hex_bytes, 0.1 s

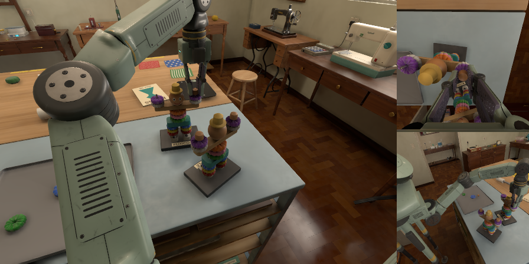R -11 283 555, 0 100 0, 95 0 31, 19. Base. Camera 1338, 0 64 77, 100 0 0

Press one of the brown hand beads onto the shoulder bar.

8018037F9800800800BF1800800800
